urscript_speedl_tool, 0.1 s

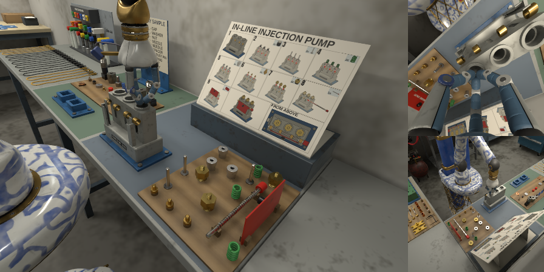R -149 252 561, 1 100 1, 34 -1 94, 2, tips 0 -10 146, 8 4 146, -8 4 146. Base. Camera 1237, 4 54 84, 100 -7 0

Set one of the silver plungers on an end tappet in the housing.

speedl(in_tool([0.000, 0.000, 0.000, 0.00, 0.00, 0.00]), a=5)
rq_move(201)
set_thumb([0.000, 0.000, 0.000])
set_index([0.000, 0.000, 0.000])
set_middle([-0.012, 0.005, -0.008])
set_base([0.000, 0.000, 0.00])
